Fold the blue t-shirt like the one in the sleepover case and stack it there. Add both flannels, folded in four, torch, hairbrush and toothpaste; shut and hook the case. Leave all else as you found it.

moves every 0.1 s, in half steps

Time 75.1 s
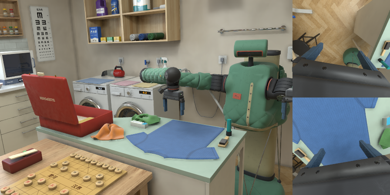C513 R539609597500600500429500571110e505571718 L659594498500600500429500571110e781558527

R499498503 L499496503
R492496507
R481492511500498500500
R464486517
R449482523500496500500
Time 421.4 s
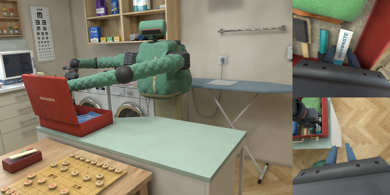C513 R342596752479586454409500542027e376562901 L356638698500600500418500557039e470558648

L502472504
L501456502
L503444501e491474509
Re494496494 L504428498
L505416497498500501500
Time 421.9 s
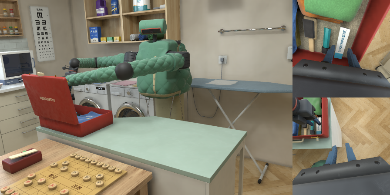C513 R342596752479586454409500542027e376560901 L356626698500600500418500557039e471550647

L509416491e499464503
Re494496494 L507410485e501456502
L512418475e505464497
L515418469
L517424464
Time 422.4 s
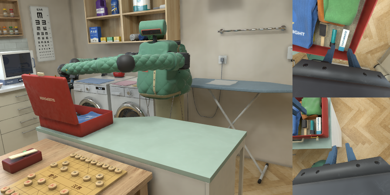C513 R343596752479586454409500542027e376562901 L358605693500600500418500557039e475539644

L513422461
L513424454
L512430450e509472495
L512432448e511468496
L512432443
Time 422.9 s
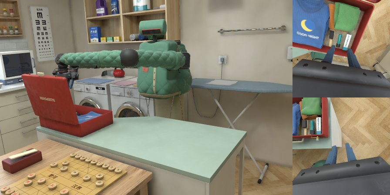C513 R342596752479586454409500542027e376561901 L360588682500600500418500557039e481529639

L513434445
L510432444
L510432444
L511434446
L512442455e498480505
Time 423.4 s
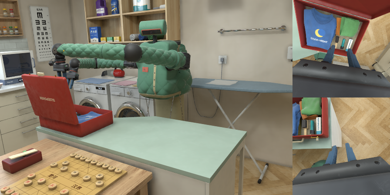C513 R342596752479586454409500542027e376562901 L363569666500600500418500557039e486523636

L510450460e499478507
L509462470
L506474478
L503484489
hold
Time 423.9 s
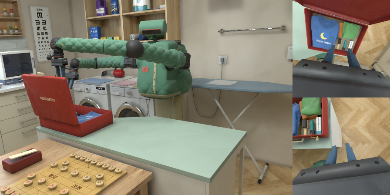C513 R342596752479586454409500542027e376561901 L364561659500600500418500557039e489518636

L504496503
hold
hold
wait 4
L503486494500500500540
L502476487500500500540
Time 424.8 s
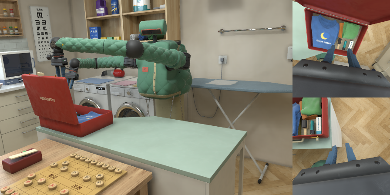C513 R342596752479586454409500542027e376561901 L364561659500600500418500557039e489518636

L499464478498500501540
L497454470498500501540
L495442462499500503520
L494436455499500503500
L493434449496500502500e474476532
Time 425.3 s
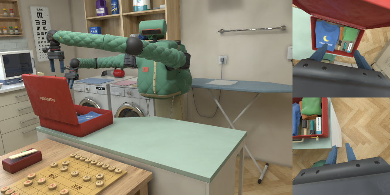C513 R342596752479586454409500542027e376561901 L362548650499600499418500557084e488513638

L489434447e469474540
L483444441e459484545
L479458436496500502500
L474476428
L470488428
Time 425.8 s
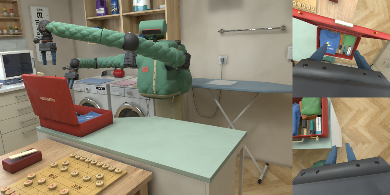C513 R342596753479586454409500542027e376561901 L356535633498600497418500557084e481508647

L472500436
L477502449496500502500
L487502464
L496500477
L502500487
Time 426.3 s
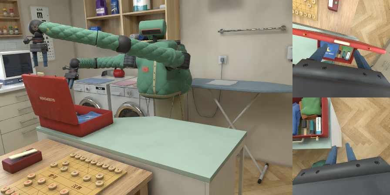C513 R342596752479586454409500542027e376561901 L349536620498600496418500557084e470511658

hold
hold
hold
hold
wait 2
L511500503
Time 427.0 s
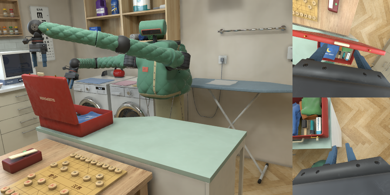C513 R342596752479586454409500542027e376561901 L349536619497600496418500557084e469511659

hold
L509498504
hold
hold
L508504502
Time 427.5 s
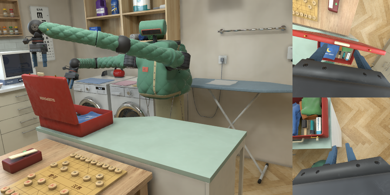C513 R342596752479586454409500542027e376561901 L349536620497600496418500557084e469511659

L508510502
L507516501
L504520500
L504526500
L504530500
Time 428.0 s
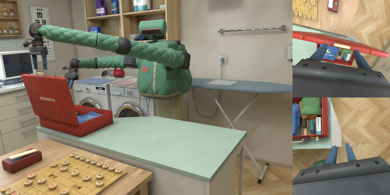C513 R343596752479586454409500542027e376561901 L349540619497600496418500557084e470513656

L504528500e480520518
L504522500e479516520
Re493500492 L505516502499502503500e478518519
L505512502
L505504502500500500500
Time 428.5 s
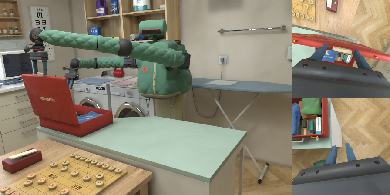C513 R343596752479587454409500542027e376562901 L348547619496600495418500558084e472516653

hold
hold
hold
hold
L507498501
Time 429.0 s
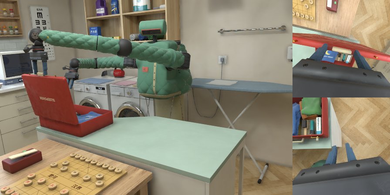C513 R342596752479586454409500542027e376562901 L348547619497600496418500558084e471516654

L507498501
L507498501
hold
hold
L505498502500500500495
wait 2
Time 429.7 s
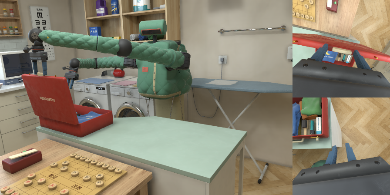C513 R342596752479586454409500542027e376562901 L348548618497600496418500558081e471516654

L508496502501500502495
L508496502501500502495
L507498501500500500495
L505498502500500500495
L506498503498500501495
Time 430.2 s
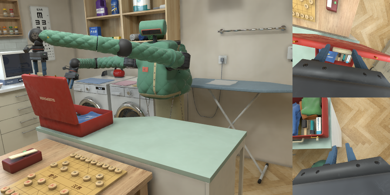C513 R342596752479586454409500542027e376562901 L348547618497600496418500558066e471516654

L506498503498500501495
L507496501500500500495
L507496501500500500495
L509498500500500500495
hold
hold
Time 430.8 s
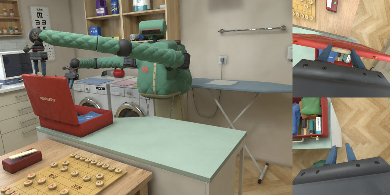C513 R342596752479586454409500542027e376562901 L348547618497600496418500557060e472516653

L509498500500500500495
hold
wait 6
L512496505498500501500
L516494512496500502500
L522492520493500504500
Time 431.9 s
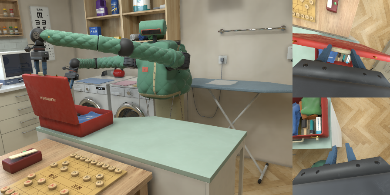C513 R342596752479586454409500542027e376562901 L349547620495600494418500557060e474515651

L526492527491500505500
L533492535490500508500
L535492543489502508500e540486469
L540494549487502509500
L543496554485502510500
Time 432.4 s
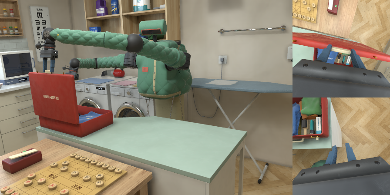C513 R343596753479586454409500542027e376562901 L357546630487598482418500557060e489510639

L545500557483502511500
L545502557483502511500e539482479
L544506556485502510500
L547510556483502511500
L547514556483502511500
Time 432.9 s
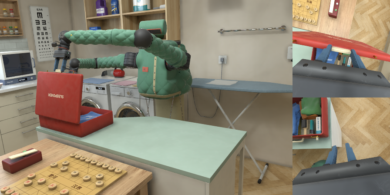C513 R342596753479586454409500542027e376562901 L366547644478592468418500557060e502504631

L546516555483502511500
L545520553483502511500e514488497
L542522552485502510500e509488500
L539524547485500510500
L535522540487500509500
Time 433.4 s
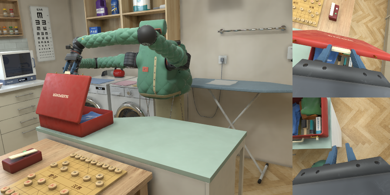C513 R342596752479586454409500542027e376561901 L376553658467582453418500557060e509499629

L530520534490500508500
L524518528491500505500
L520514519493500504500
L517510514495500503500
hold
